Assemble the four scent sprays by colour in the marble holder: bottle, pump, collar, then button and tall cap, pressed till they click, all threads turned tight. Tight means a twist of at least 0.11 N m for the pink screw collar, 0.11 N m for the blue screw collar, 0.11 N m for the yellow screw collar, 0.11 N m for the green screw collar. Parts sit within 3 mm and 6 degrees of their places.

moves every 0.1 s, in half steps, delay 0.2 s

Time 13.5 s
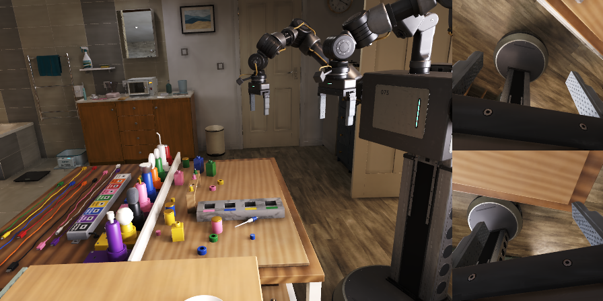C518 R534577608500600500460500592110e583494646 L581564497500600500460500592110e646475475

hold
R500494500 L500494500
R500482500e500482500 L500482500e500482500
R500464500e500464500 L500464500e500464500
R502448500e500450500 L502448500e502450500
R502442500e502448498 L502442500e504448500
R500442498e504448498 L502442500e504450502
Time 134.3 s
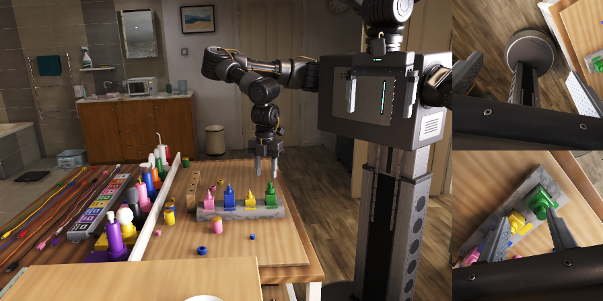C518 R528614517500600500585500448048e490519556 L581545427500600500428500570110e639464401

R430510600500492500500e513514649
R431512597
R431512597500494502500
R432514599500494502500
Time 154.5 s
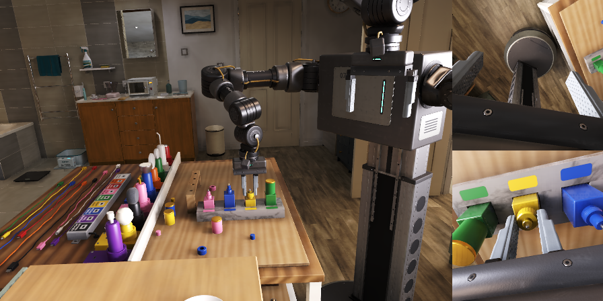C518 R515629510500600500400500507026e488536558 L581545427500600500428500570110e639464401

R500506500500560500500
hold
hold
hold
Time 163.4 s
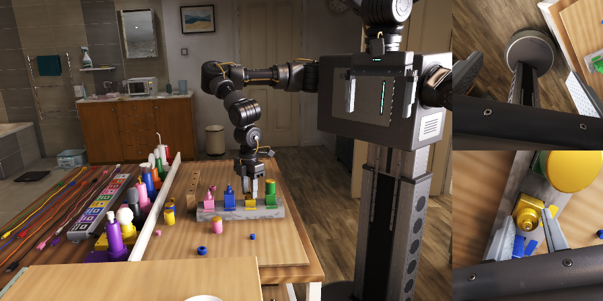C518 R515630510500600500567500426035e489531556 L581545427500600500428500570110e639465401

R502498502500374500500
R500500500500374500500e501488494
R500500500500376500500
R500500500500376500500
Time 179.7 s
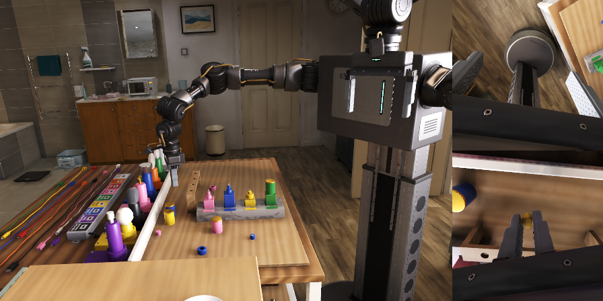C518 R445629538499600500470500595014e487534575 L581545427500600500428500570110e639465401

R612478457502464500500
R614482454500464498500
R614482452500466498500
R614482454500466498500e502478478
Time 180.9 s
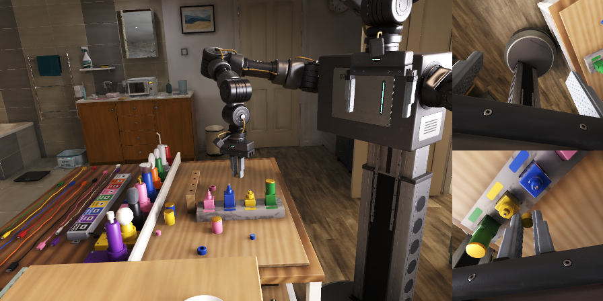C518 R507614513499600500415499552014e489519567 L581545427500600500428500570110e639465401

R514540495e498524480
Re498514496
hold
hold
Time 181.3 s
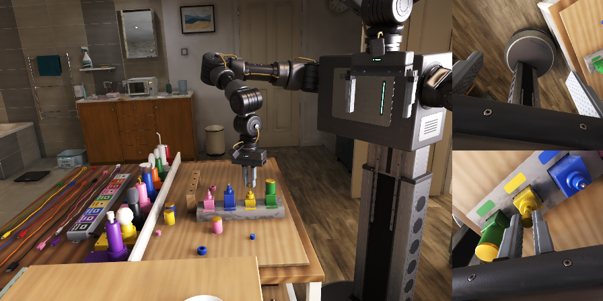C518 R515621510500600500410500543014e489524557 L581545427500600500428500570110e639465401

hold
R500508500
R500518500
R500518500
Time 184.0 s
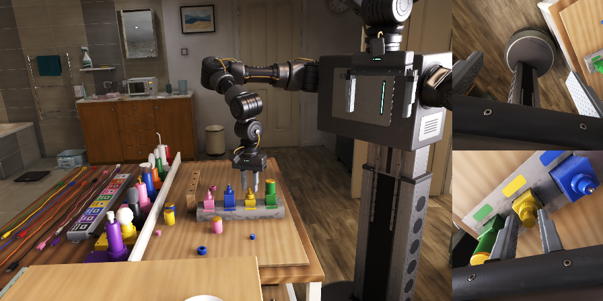C518 R515625510499600500410500543027e489528556 L581544427500600500428500570110e639465401

R500456500
R500454500
R500468500
hold
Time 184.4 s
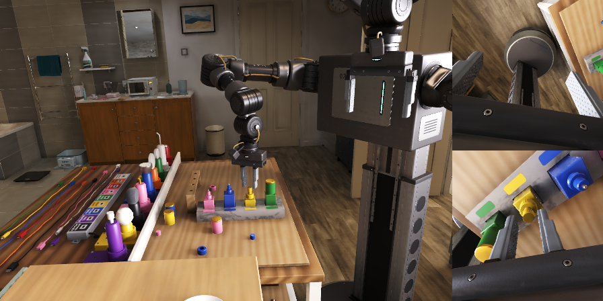C518 R515622510500600500410500543027e489524557 L581545427500600500428500570110e639465401

hold
hold
hold
B500500501
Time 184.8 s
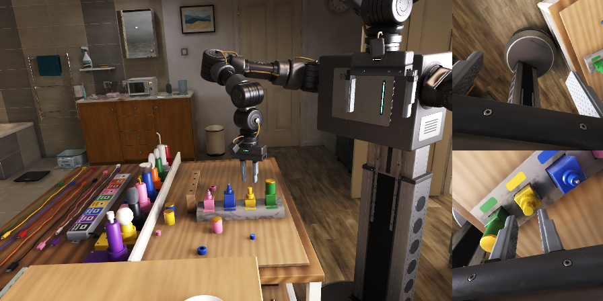C518 R515616510500600500410500543027e490521558 L581545427500600500428500570110e639465401

B500500511
B500500528
R502500498 L502500498 B500500543
B500500546
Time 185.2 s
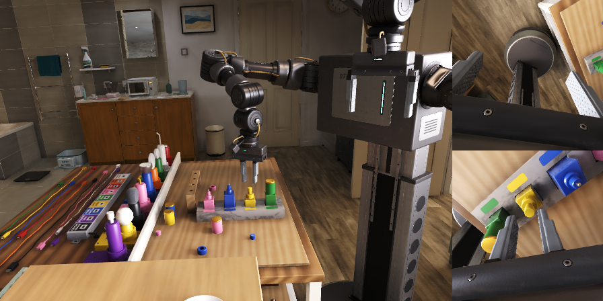C518 R515617508500600500409500541027e489521557 L582544427500600500427500568110e640465401

B500500535
R500500500 B500500516
hold
hold
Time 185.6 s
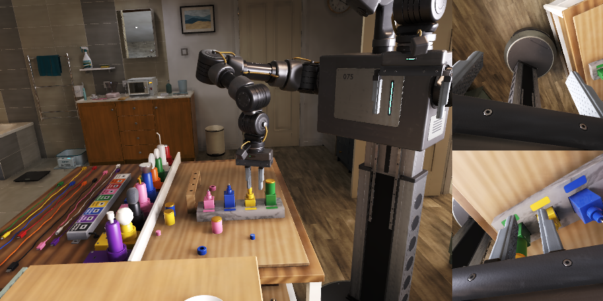C518 R518616494499600500405499531027e487521540 L595545421500600500420500560110e655465403

L496500504
R502500500
hold
hold
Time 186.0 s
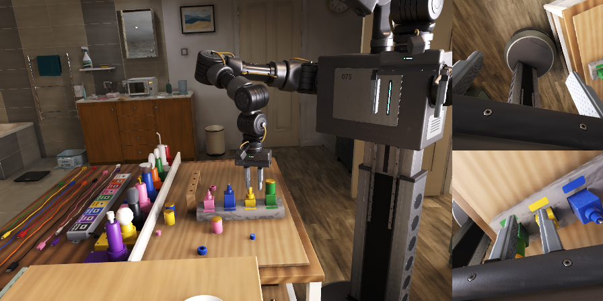C518 R517617495500600500405500531027e486521539 L593545422500600499420500560110e655465403

hold
R498500502
hold
hold
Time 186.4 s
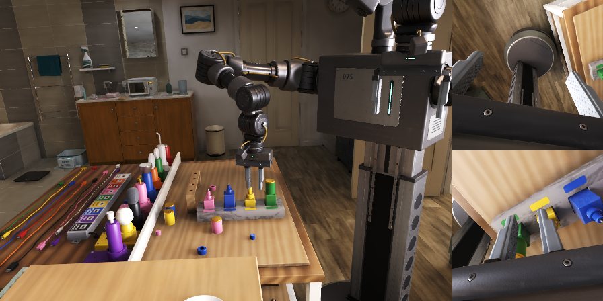C518 R518617495500600500405500531027e486521539 L594545422500600500420500560110e655465403

R498498500500498500520
R480496501500494500500
R456494503500486500500
R426500504500476500500
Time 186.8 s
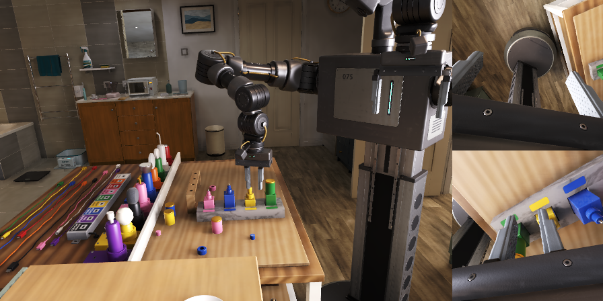C518 R518616495500600500405500530028e486521540 L594545421500600500420500560110e655465403

R404508505500470500500
R392516505500466500500
R390520507500464500500
R388522505500464500500e495508522
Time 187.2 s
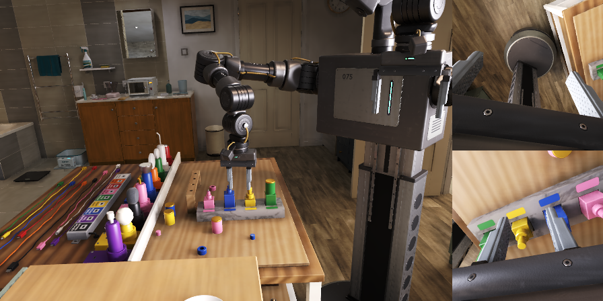C518 R503617496500600500401500515047e485522546 L594545422500600500420500560110e655465403

R390522505500464502500e498506510
R388522505500464502500e498508502
R390522505500464502500e500508490
R390524505500464500500e500516484
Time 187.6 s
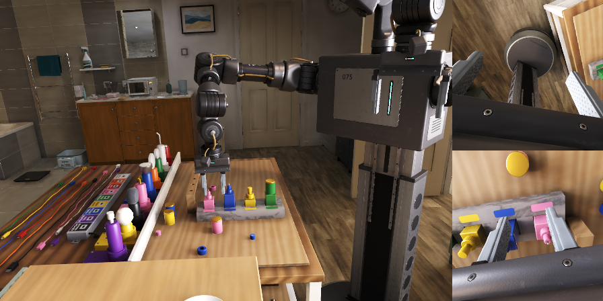C518 R482621497500600500400500491047e484524551 L594545422500600500420500560110e655465403

R390524505500464502500e501528476
R392526505500464502500e501540470
R396528505500466502500e503546460
R414530504500472502500e505548458
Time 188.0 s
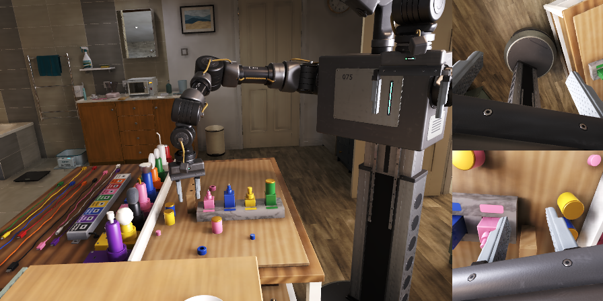C518 R461625498500600500405500469047e484527548 L594545422500600500420500560110e655465403

R438528500500482502500e505540460
R468520499e507526474
R488508498e502510488
Re500496496
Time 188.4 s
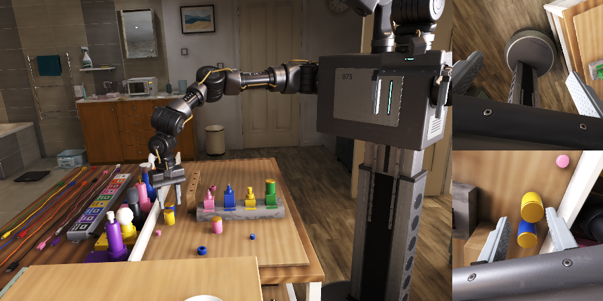C518 R446631499500600500411500454047e485535540 L594545422500600500420500560110e655465402

hold
hold
hold
R500514500
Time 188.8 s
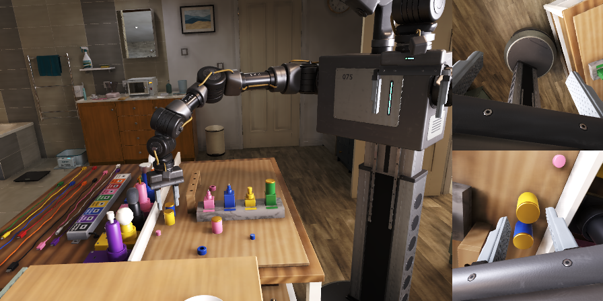C518 R445631498500600500411500454047e485536539 L594545422500600500420500560110e655465403

R500530502500500498500
R500544502
R500546502
R500540500
R500528500
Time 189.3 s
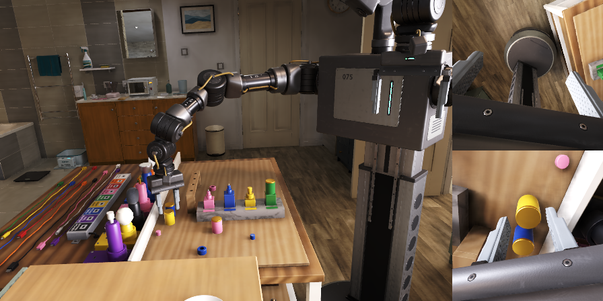C518 R445636499500600500411501454047e486539537 L594545422500600500420500560110e655465403

R500514500
hold
R500500500
R500500500500500500460
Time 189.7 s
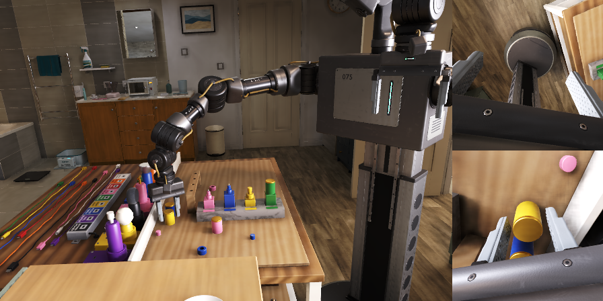C518 R445642499501600500411501454047e486544536 L594545422500600500420500560110e655465403

R500500500500500500460
R500500500500500500460
R500500500500500500462
hold
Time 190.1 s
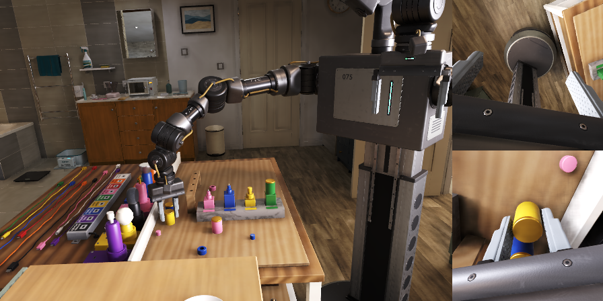C518 R445642498501600500411501454033e486544536 L594545422500600500420500560110e655465403

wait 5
R502478500500496500500
R504450500500490500500
R510414502498482500500
R522396505500476500500
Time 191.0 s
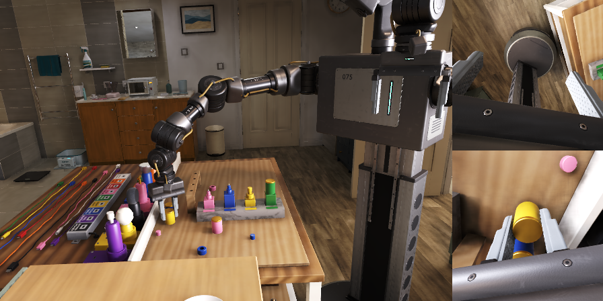C518 R445642499501600500412501453033e486544536 L594545422500600500420500560110e655465403

R548396509500474500500
R574410512500474500500
R600438517500472498500
R613458519500472498500
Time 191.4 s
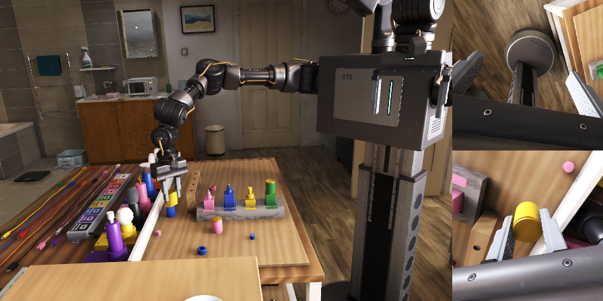C518 R449624499500600500419500441033e484530544 L594545422500600500420500560110e655465403

R621474521500472498500
R623476522500474498500
R623478520502474498500
R623476520502472498500
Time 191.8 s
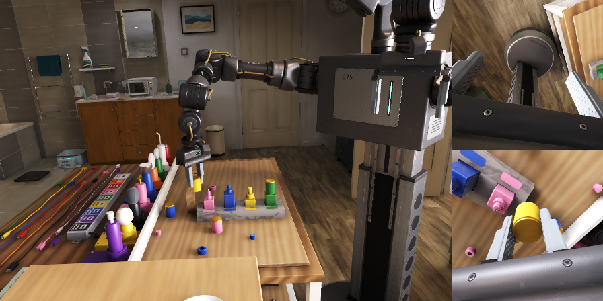C518 R472614503500600499433499426033e484521557 L594545422500600500420500560110e655465403

R623476520502472498500
R623478520500472498500e504478500
R623492522500474498500e505484482
R613510519500474498500e503496468
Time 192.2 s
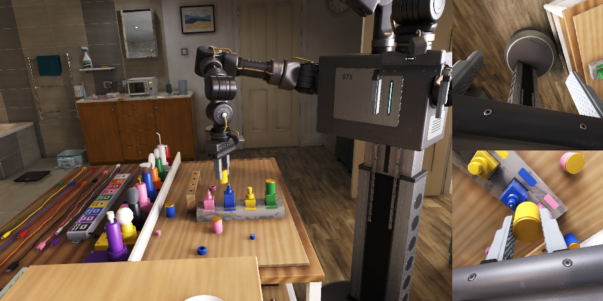C518 R495609507499600500447500415033e484518562 L594545422500600500420500560110e655465403

R582536512500480498500
R546550505500486498500
R518542503
hold
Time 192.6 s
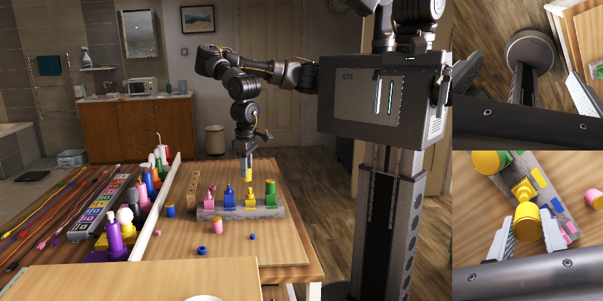C518 R513612510500600500460500408033e484516557 L594545422500600500420500560110e655465403

hold
hold
hold
R500516498
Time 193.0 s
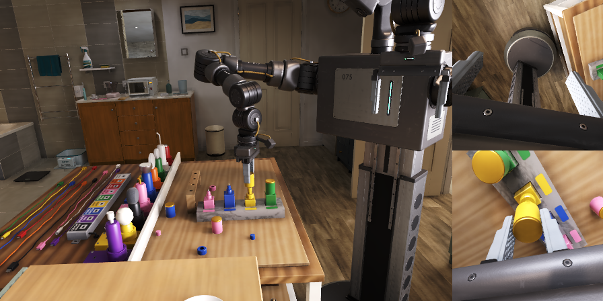C518 R515616510500600500462500407033e484521556 L594545422500600500420500560110e655465403

R500532498502498500500
R502550500
R502552500
R502546500
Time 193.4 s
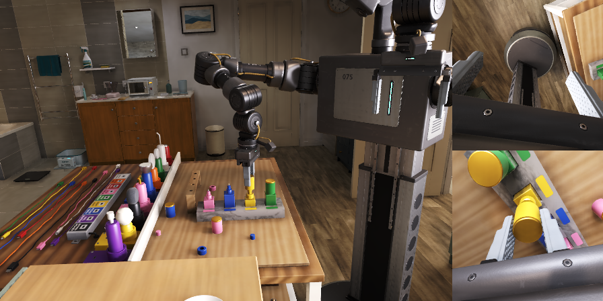C518 R515619510500600500462500407033e483523555 L594545422500600500420500560110e655465403

R500532500
R500516500
hold
hold
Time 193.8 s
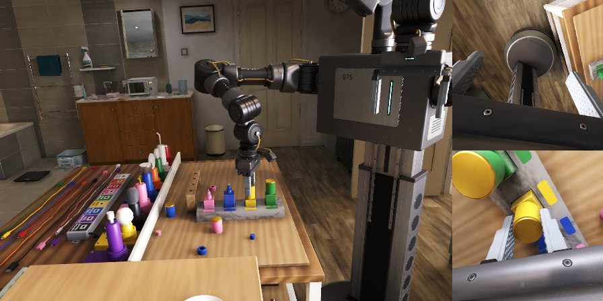C518 R515628510500600501463501407033e483530553 L594545422500600500420500560110e655465403

hold
R500512500
R500520500
R500526500
R502530500
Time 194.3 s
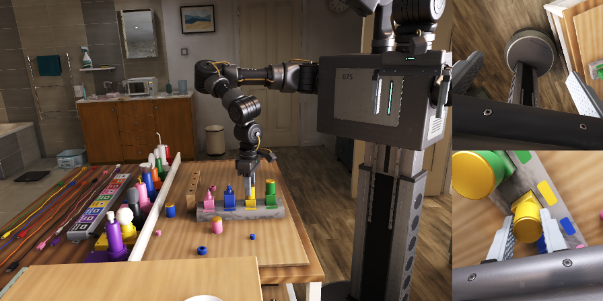C518 R515628510500600500463500407033e483530553 L594545422500600500420500560110e655465403

hold
hold
hold
R502516500e500506496
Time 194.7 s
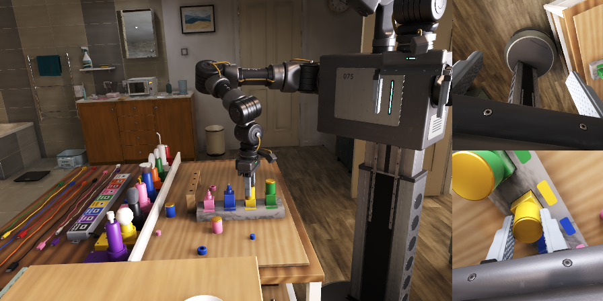C518 R515628510499600500463500407033e483531552 L594545422500600500420500560110e655465402

R502502500e500492498
R502500500
R502498500500500500513
hold
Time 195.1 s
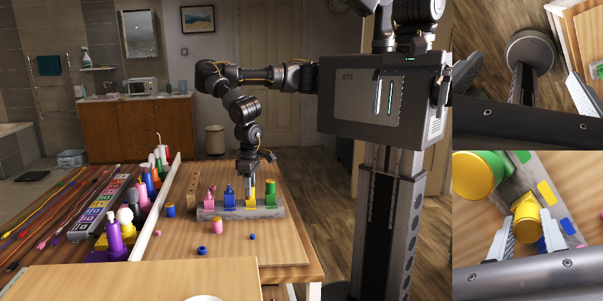C518 R515628510500600500463500407033e483530552 L594545422500600500420500560110e655465403

hold
hold
R500496500
R498476500
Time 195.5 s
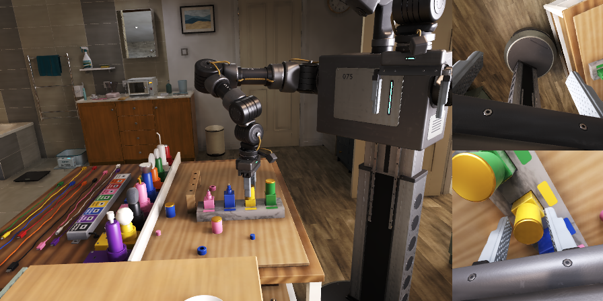C518 R515628510499600500463500407046e483529552 L594545422500600500420500560110e655465403

R496450504500500500495
R485434524500490500500
R469440549500478500500
R450472575500470500500
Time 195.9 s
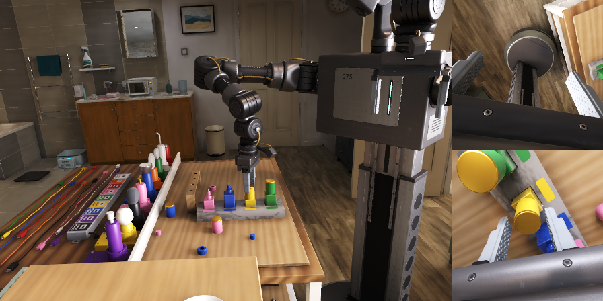C518 R515622510500600500463500407046e483526553 L594545421500600500420500560110e655465402

R437504592500468500500
R433526602502466498500e510524630
R433530602502466500500e518526627
R433530600500466500500e526528625
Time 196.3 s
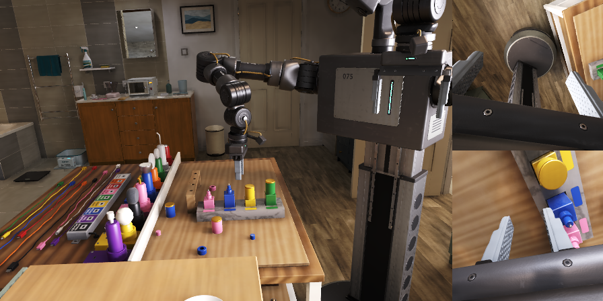C518 R505617525500600500481500402041e483523572 L594545422500600500420500560110e655465402

R433530600500466502500e533528617
R433530602500464500500
R433532600500464500500
R437544592500466500500
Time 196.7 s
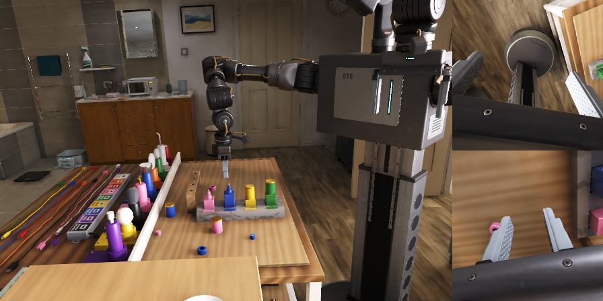C518 R492623544500600500504500400041e488528596 L594545422500600500420500560110e655464402

R446558580500468502500
R464566555502474502500
R481564529502482502500e504534508 Le500500500
R494542510500490502500
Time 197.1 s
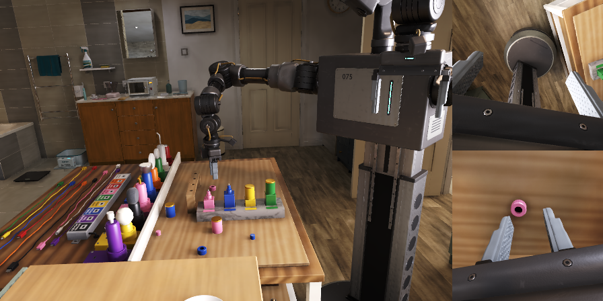C518 R481632561500600500525500403041e495534611 L594545422500600500420500560110e655465403

R498518502
hold
hold
hold
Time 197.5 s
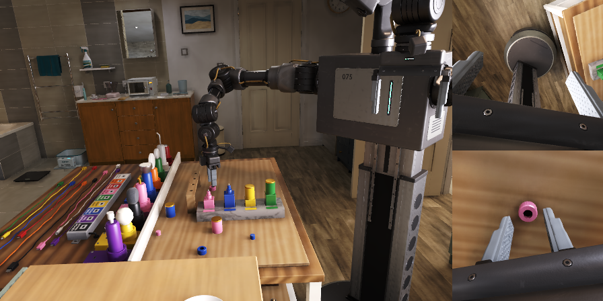C518 R480639563500600500531500405041e495539612 L594545422500600500420500560110e655465403

R500516498
R500532498
R500538500500500498500
R500530500
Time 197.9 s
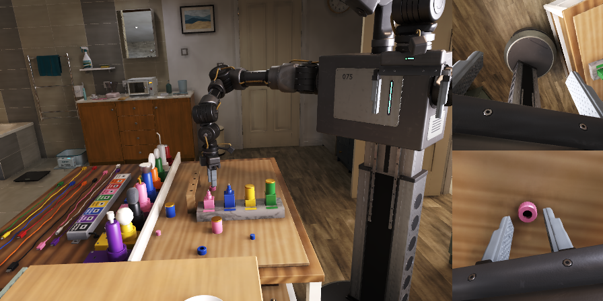C518 R480641563500600500531500405041e495539612 L594545422500600500420500560110e655465403

R500516500
hold
hold
R500500500500500500460
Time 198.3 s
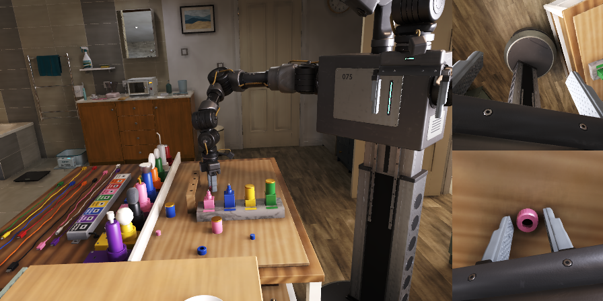C518 R479646563500600500531500405041e494541610 L594545422500600500420500560110e655465403

R500500500
hold
hold
hold
hold
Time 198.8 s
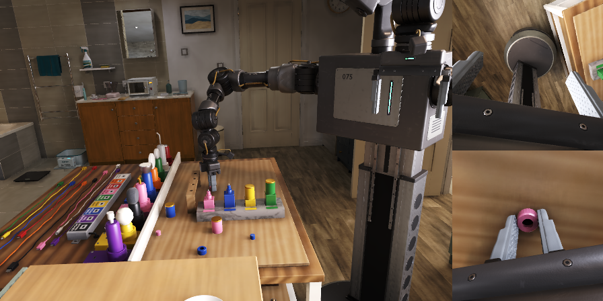C518 R479646563500600500531500405026e494541610 L594545422500600500420500560110e655465403

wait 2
R500482492500496500500
R501464480500492500500
R499448450500484500500
R500444424502478500500
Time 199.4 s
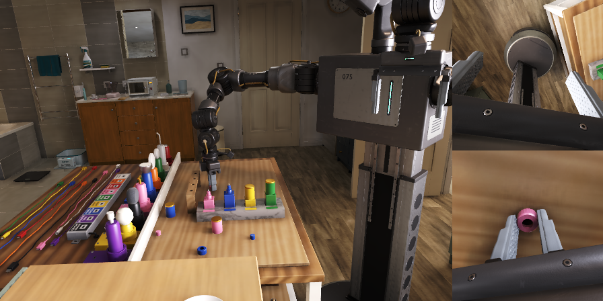C518 R479644562500600500532500405026e494541610 L594545422500600500420500560110e655465403

R499442404502474500500
R499442396500474500500
R499444398500474500500
R499444400500474500500e473460411
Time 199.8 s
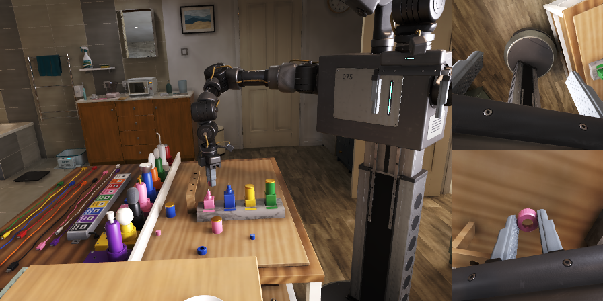C518 R479634548500600500545500411026e490537602 L594545422500600500420500560110e655465403

R499444400500472500500
R499444398500472500500
R499448396500472500500
R499456402500476500500
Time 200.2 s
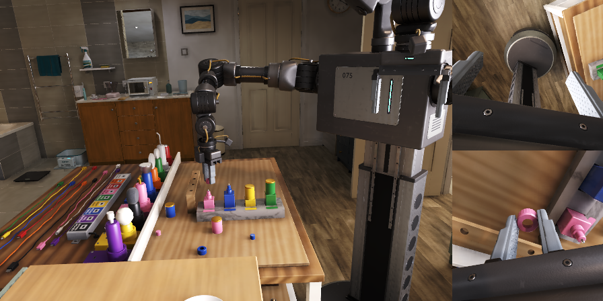C518 R479624531500600500558500419026e485530585 L594544422500600499420500560110e655464402

R500486422500480500500
R499516452500488500500
R499526478
R498514494498498500500
